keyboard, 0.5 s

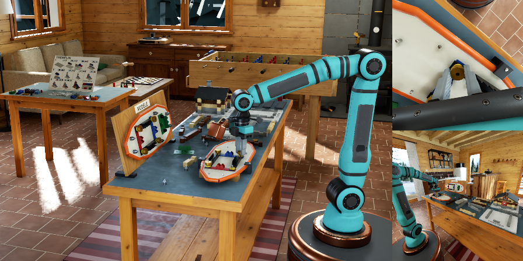R 193 670 1949, 0 100 0, 53 0 -85, 25. Base. Camera 735, 0 28 96, 100 0 0

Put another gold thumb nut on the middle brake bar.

> e58 x25
